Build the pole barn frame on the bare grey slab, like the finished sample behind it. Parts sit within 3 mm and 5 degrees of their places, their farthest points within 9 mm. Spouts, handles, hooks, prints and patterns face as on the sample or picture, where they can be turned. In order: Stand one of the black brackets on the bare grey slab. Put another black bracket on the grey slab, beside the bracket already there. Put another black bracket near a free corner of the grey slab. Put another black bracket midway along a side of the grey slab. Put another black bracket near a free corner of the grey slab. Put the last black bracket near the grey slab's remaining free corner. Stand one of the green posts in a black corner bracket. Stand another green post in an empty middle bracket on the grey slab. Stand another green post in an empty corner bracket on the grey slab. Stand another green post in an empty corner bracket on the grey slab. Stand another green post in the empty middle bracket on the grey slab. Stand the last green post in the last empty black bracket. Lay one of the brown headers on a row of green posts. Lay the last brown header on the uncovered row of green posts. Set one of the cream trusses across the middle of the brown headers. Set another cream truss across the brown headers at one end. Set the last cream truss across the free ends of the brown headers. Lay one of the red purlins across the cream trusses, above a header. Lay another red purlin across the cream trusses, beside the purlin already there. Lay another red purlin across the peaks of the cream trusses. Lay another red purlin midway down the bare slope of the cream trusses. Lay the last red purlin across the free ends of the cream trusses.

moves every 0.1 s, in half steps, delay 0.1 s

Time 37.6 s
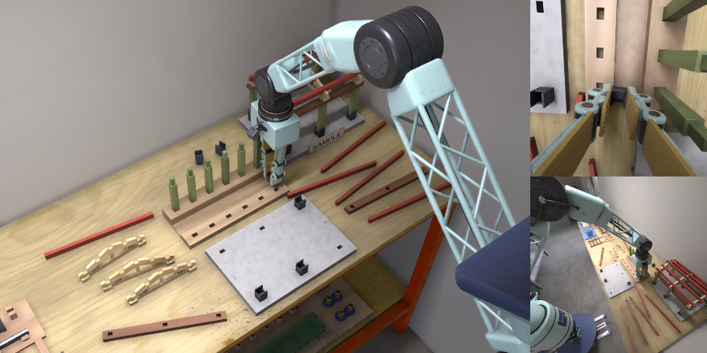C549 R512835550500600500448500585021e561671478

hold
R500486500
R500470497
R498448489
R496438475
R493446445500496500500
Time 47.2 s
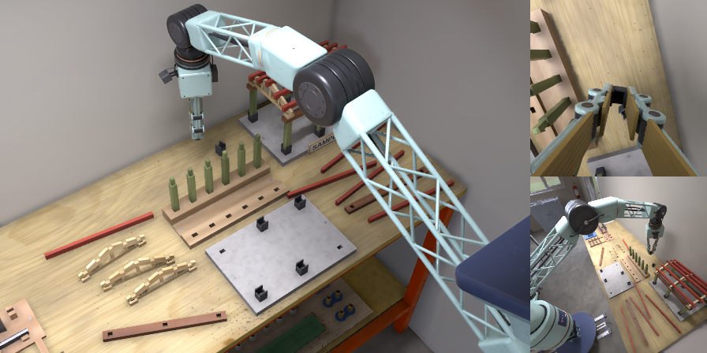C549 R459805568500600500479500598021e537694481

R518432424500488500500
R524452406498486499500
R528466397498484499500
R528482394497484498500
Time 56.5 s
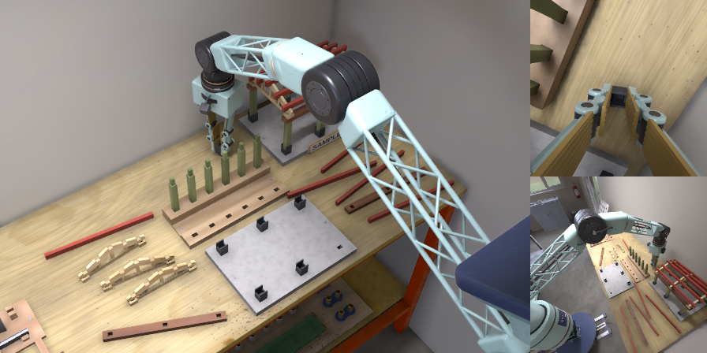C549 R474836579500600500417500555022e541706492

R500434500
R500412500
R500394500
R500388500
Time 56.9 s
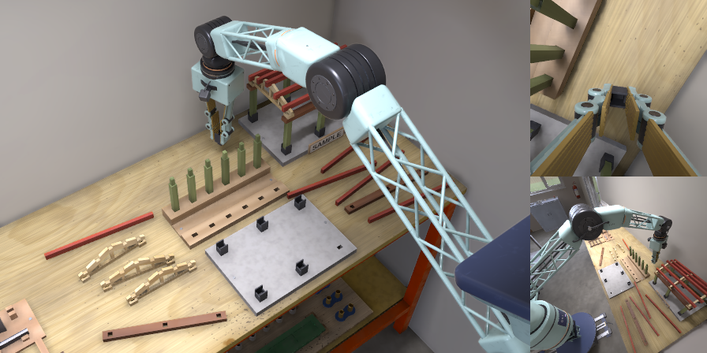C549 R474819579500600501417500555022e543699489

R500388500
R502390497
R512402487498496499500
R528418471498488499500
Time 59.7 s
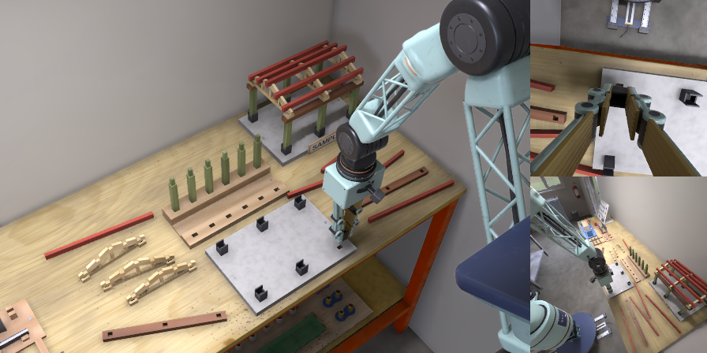C549 R557829494500600500420500441022e585638449

R501512498
hold
hold
hold
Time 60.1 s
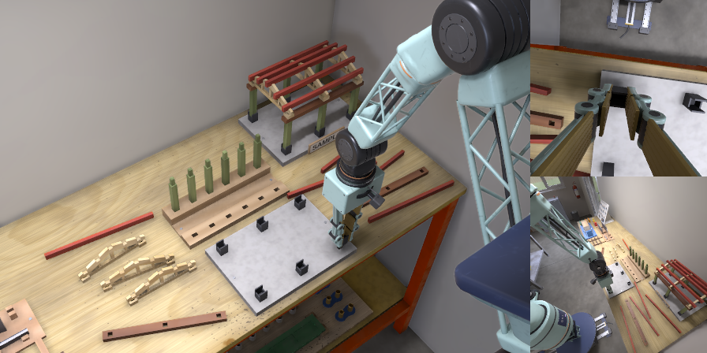C549 R557830493500600500420500440022e584639450

R498506499
R498512499
R498514499
R500512500
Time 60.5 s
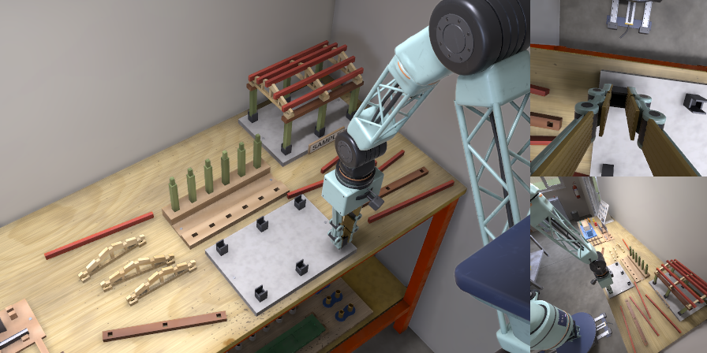C549 R556832493500600500420500441022e583640451

R500514500
R500518500
R500516500
R500512500
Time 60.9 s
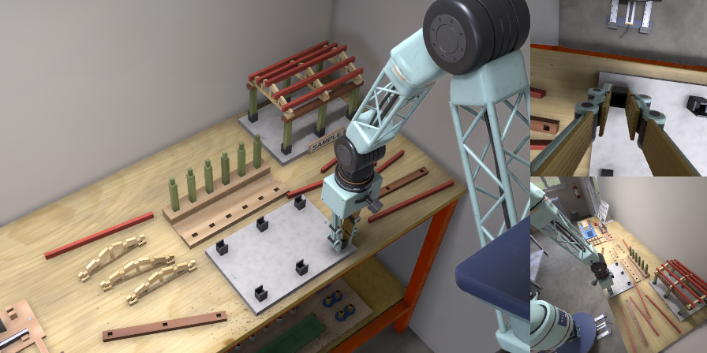C549 R556836493500600500420500441022e582643454

hold
R500504500
hold
hold
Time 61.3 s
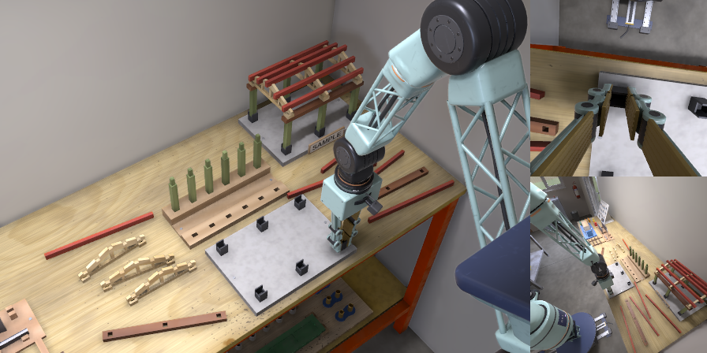C549 R556836493500600500420500441022e581643454

R500504500500500500514
hold
hold
hold
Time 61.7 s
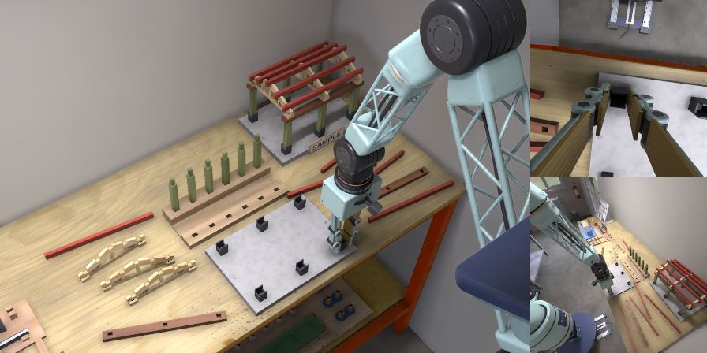C549 R556837493500600500420500441036e581643455

hold
hold
R500492500
R500480500
R500462500
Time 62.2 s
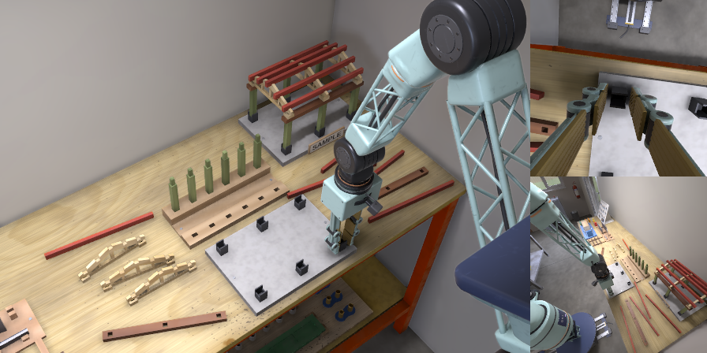C549 R556835493500600500420500441036e582642453

R499446502500498500500
R492432511500492500496
R477424528498482499500
R464428543498472499500
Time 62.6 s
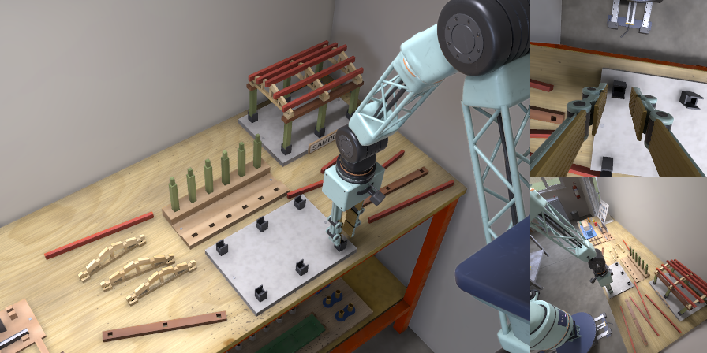C549 R555823495500600501422500437033e588635444

R457444553498464499500
R453460558500462500500
R452470559500462500500
R453474558500462500500
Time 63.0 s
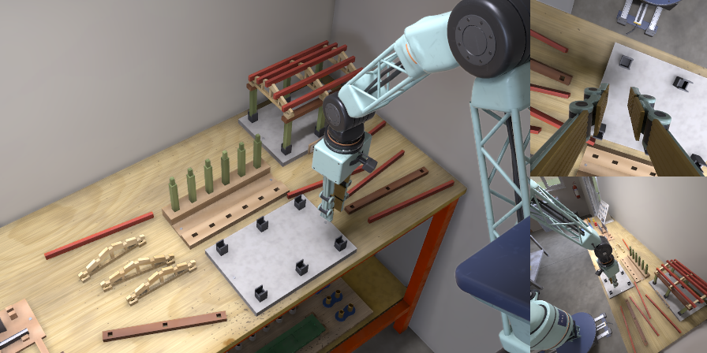C549 R546812506500600500440500420032e586636444

R453476558502462501500
R452476559502462501500
R453474558502462501500
R455476559502462501500
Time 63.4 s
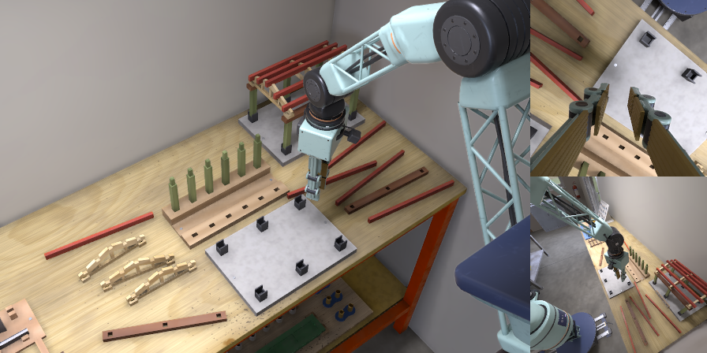C549 R536806518501600499465500406032e582639449

R455478559502462501500
R453476558502462501500
R455476556502464501500
R455476556503464502500
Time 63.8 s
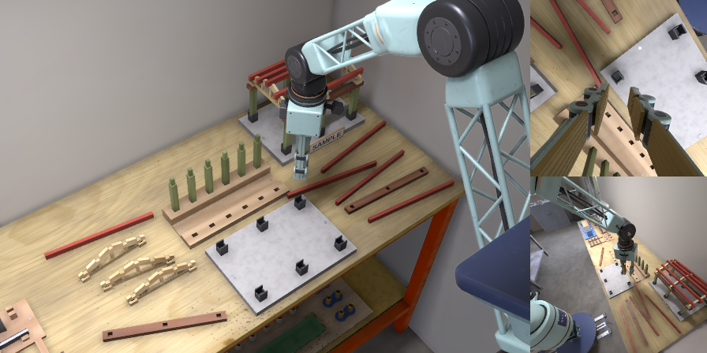C549 R527801530501600499492499400032e578644455

R453476558503462502500
R453476558503462502500
R453476558502464501500
R454478556502464501500
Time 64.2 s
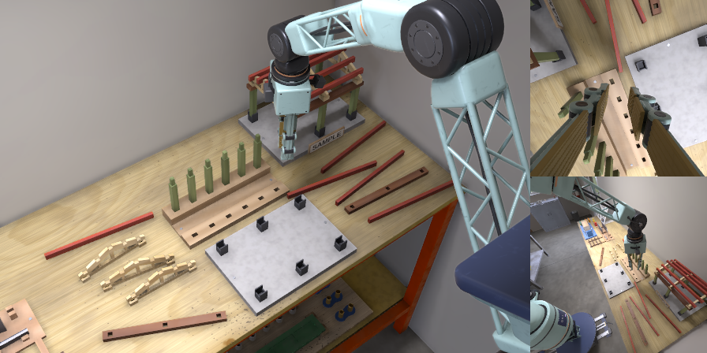C549 R517795542501600499520499402032e573650460

R452480556502462501500
R455486556503462502500
R455494556503464502500
R462510549502468501500
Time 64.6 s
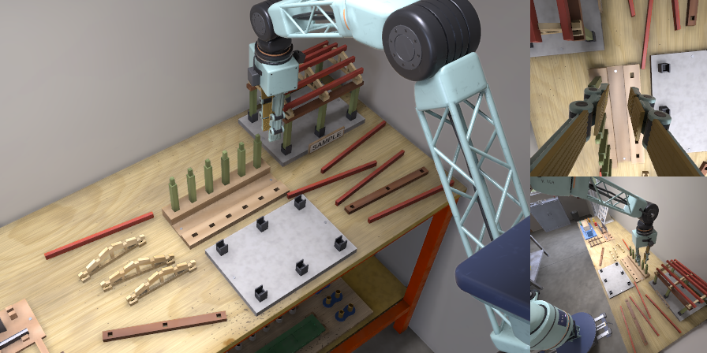C549 R508791554501600499546499411032e567658467

R469528539502476501500
R480536525503484502500
R490532510
R498518503
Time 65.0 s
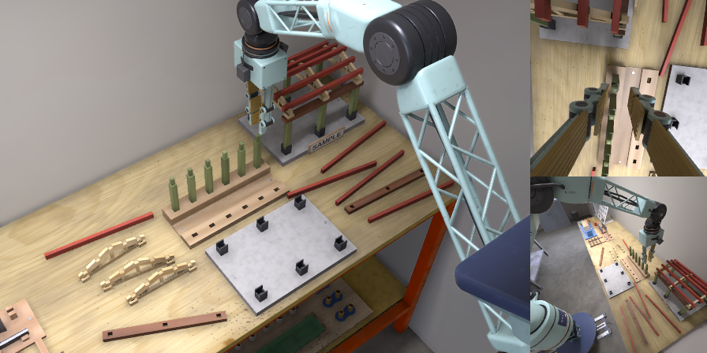C549 R502796561501600499560499420032e563665473

R502510501502500501500
hold
R500500500
hold
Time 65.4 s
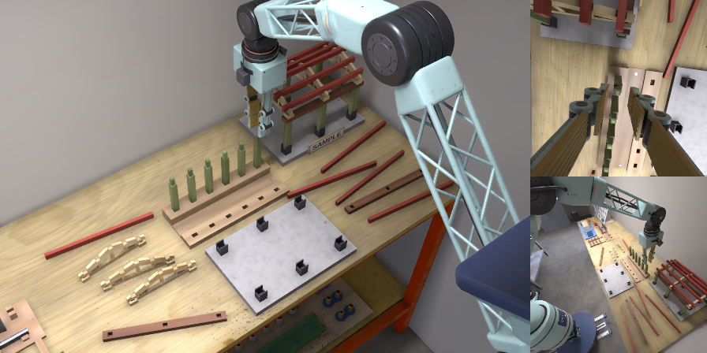C549 R502798561501600500560500420032e563665473

R500506500
R500518500
R498534499
R497550500
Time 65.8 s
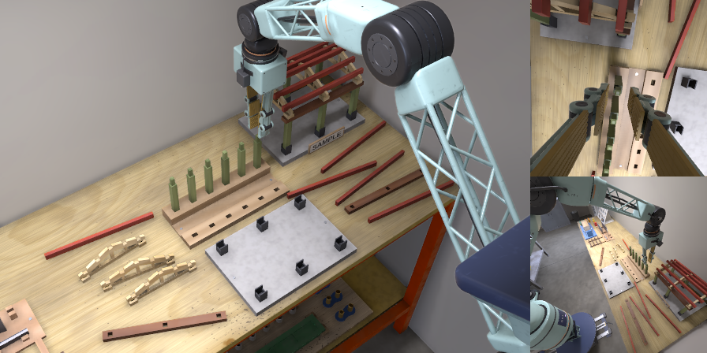C549 R502801561500600500560500420032e562666474

R497554500
R499550502
R501540498
R500528500
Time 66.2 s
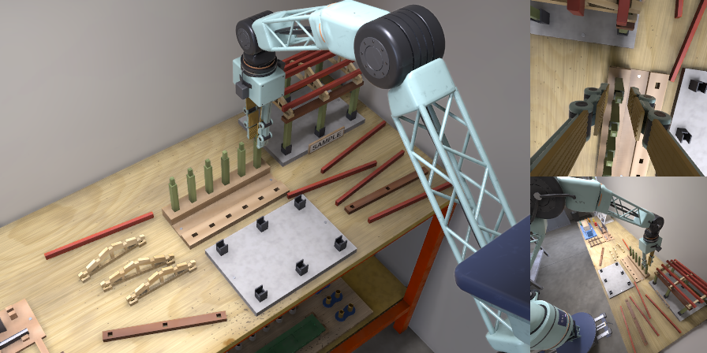C549 R501811561501600500560500420032e560670477

R500512500
R500504500
hold
hold
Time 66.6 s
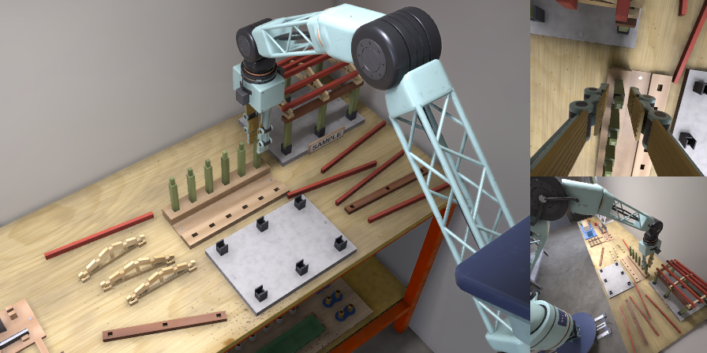C549 R501814561501600500560500420032e560671477

R500498500500500500468
hold
hold
hold
